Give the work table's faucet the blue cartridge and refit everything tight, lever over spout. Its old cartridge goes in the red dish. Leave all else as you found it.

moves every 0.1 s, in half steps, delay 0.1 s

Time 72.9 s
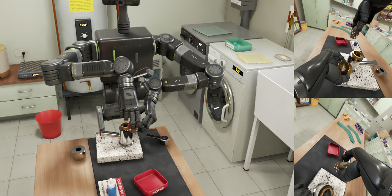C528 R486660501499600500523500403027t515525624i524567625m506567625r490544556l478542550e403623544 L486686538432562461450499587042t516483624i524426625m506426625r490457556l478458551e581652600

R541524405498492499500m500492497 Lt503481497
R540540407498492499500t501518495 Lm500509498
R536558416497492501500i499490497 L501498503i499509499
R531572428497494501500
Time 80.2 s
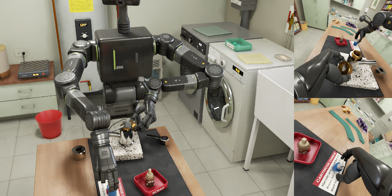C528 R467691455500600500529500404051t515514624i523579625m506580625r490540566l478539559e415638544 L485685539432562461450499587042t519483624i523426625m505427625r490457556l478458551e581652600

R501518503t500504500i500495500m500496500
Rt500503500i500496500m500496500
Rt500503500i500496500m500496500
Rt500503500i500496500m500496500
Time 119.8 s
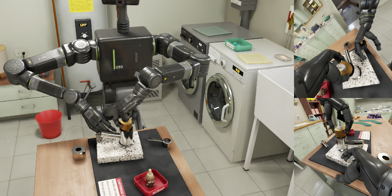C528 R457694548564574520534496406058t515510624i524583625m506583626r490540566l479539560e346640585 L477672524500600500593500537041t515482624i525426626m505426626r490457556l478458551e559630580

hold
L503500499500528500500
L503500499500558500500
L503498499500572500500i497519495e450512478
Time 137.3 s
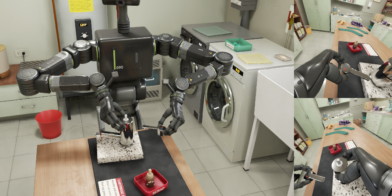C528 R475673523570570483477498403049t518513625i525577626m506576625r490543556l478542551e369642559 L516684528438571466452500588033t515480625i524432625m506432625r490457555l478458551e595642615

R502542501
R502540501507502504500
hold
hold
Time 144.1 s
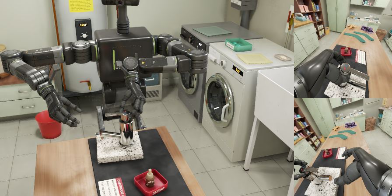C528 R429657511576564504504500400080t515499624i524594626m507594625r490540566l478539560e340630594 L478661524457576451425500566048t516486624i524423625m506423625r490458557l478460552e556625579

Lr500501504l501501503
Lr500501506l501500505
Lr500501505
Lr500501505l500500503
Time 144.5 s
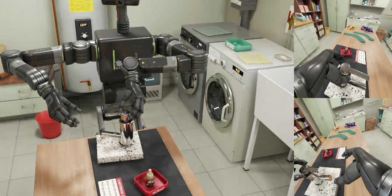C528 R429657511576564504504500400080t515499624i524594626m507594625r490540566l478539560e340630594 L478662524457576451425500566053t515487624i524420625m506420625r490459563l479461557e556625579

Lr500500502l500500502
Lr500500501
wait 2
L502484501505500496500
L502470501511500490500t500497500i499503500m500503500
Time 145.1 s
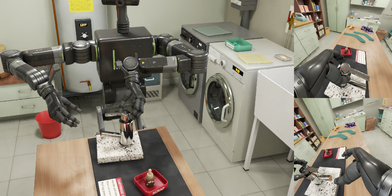C528 R429657511576564504505500400080t515499624i524594626m507594625r490540566l478539560e340630594 L478661524457576451425500566053t515487624i524420625m506420625r490460566l479461559e557625579

L498460499518500483500t500491500i499509500m500509500
L497462498524498480500t499488500i500512500m500512500
L497472498527498477500t499489500i500512500m500512500
L497486498529500476500t500490500i500506500
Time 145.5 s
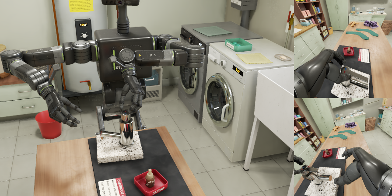C528 R429657511577564504505500400080t515499624i524594626m507594625r490540566l478539560e340630594 L478654524468587462424500565033t515478625i524430626m506430626r490460566l479461559e552618578

L497496498529500476500t500496500i500506500m500506500e449468491
Re500500500 L497498498528500478500t500496500e447460495
L497498498527500477500t500498499i500502499m500502499e443460497
L495498497527498477500t501491497i499504498m500505498r500500499l500500499
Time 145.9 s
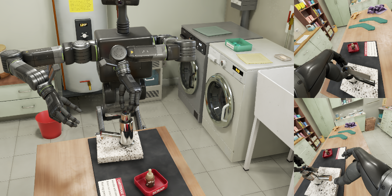C528 R429657511576564504504500400080t515499624i524594626m507594625r490540566l478539560e340630594 L477654524484597482424500565019t515471625i524437626m506437626r490460566l479461559e542611576

L494498498526498478500t500498500i500501500m500501500r499500500l501500500
L497500501522500481500t500494499i500504500m500503499r500500499l500500499
L500498500512500489500t501489497i499506499m499505498r500500497l500500497
Lt500503501i500498501m500498501r500500501l500500501
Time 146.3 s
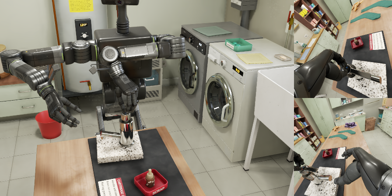C528 R429657511577564504504500400080t515499624i524594626m507594625r490540566l478539560e340630594 L477655524500600499424500565008t515464623i523441625m506441624r490460565l479461559e530607575

L503498502500500500500
Lt499508502i501496501r500500502l500500502
hold
L501506503
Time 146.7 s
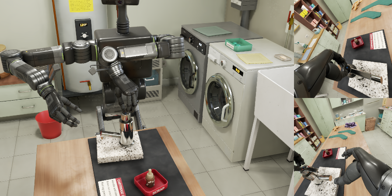C528 R429657511576564504505500400080t515499624i524594626m507594625r490540566l478539560e341630594 L477655524500600500424500565015t515468624i524439626m506438625r490460566l478461560e529607575

L501516503
L502524504e497506498
L503524502
L502532504i500499500
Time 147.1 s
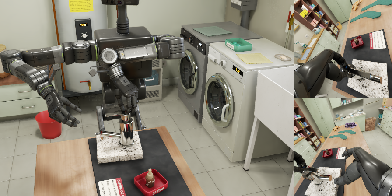C528 R429657512577564504505500400080t515499624i524594626m507594625r490540566l478539560e341630594 L477656524500600499424501565015t515469624i524439625m506439625r490460566l478461560e529608575

L502538501
L502538501t500500501
Lt500498500i500501500m500501500
Lt501493498i499504499m500504499r500500498l501500498
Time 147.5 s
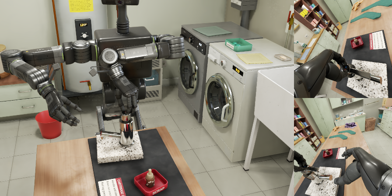C528 R429656512577564503505500400080t515499624i524594626m507594625r490540566l478539560e340630594 L477657524499600498424501565015t515468624i524438625m506438625r490460566l478461560e529608575

Lt501487496i499507498m499507498r500500497
L502536501t501486496r500500497l501500497
L502526501t502485496i499508498m500504498r500500497
L500508504t501492497i499506499m500501499l500500498
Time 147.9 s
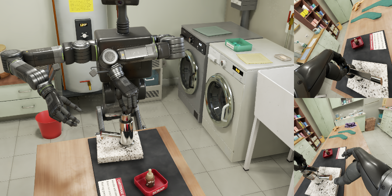C528 R429657512577564504505500400080t515499624i524594626m507594625r490540566l478539560e341630594 L478657523500600497423502564000t516458621i524441623m506444623r490460563l479461557e530608575

L497478508t500506501i500497501m500494501r500500499l501500500
L501450510501502503500t499511503m500494502r500500502l500500502
L525442513491506511500t499520505i500488502m501487503l500500503e542452519
L549462524486510519500t499522503i500484501m501484502r500500502e589458528
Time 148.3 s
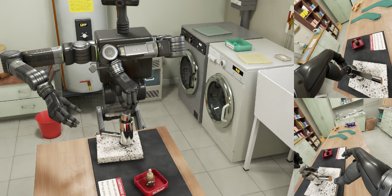C528 R429657511577564504504500400080t515499624i524594626m507594625r490540566l478539560e341630594 L477651524499600498424500565009t516463622i523440624m506439624r490460563l479461557e530606576

L566482527482512524500t499521502i500481501m500482501r500500502l500500502e613482531
L566496527481514526500t500519500i500482500m500483500r500500502
L564502526481514526500t500518500i500483500m500483500
L563502528481514526500t500514500i500487500m500487500
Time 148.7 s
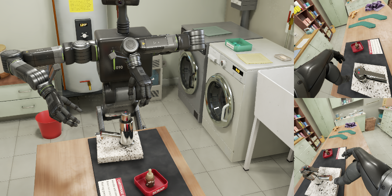C528 R429657511576564504505500400080t515499624i524594626m507594625r490540566l478539560e340630594 L491648529478596485432496573064t515492625i523413626m506414626r490460566l479461560e558603584

L563502528481514526500e613550552
Re500500500 L564502526480514525500e605554562
Re502500501 L565504524480514525500e599550572
L564502526480514525500
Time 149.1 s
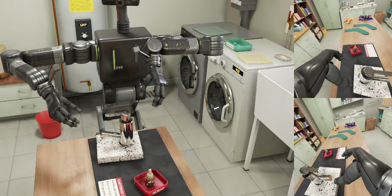C528 R429657511577564504505500400080t515499624i524594626m507594625r490540566l478539560e340630594 L502648533461589475440496580080t515500625i523406626m506406626r490460566l479461560e576611593

L565504529481514526500
L563502528481514526500
L562504525480512525500
L561504524481512523500
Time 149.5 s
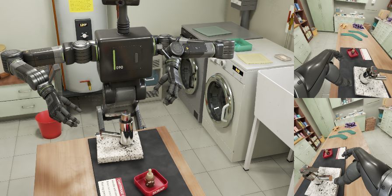C528 R429657511577564504505500400080t515499624i524594626m507594625r490540566l478539560e340630594 L515649538443576468449497586080t515501625i523406626m506406626r490460566l479461560e595622613

L549504519486512519500
L535502512489508514500
L517500506
L506500502
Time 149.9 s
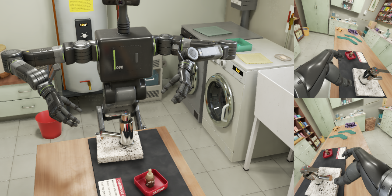C528 R429657512576564504504500400080t515499624i524594626m507594625r490540566l478539560e340630594 L523649541432564465455500589080t515501625i523406626m506406626r490460566l479461560e603629631

hold
hold
hold
hold
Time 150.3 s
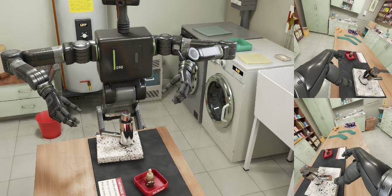C528 R429657511576564504504500400080t515499624i524594626m507594625r490540566l478539560e340630594 L523649541432564465455500589080t515501625i523406626m506406626r490460566l479461560e603630633

hold
R502498501
hold
hold
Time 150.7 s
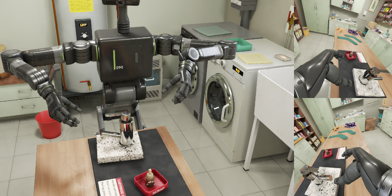C528 R429657511576564504504500400080t515499624i524594626m507594625r490540566l478539560e340630594 L523649541432564465455500589080t515501625i523406626m506406626r490460566l479461560e603630633

hold
hold
hold
hold
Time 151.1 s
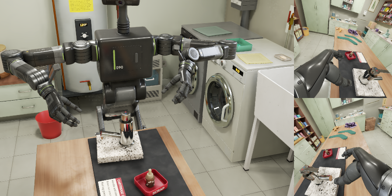C528 R429657511576564504504500400080t515499624i524594626m507594625r490540566l478539560e340630594 L523649541432564465455500589080t515501625i523406626m506406626r490460566l479461560e603630633

done
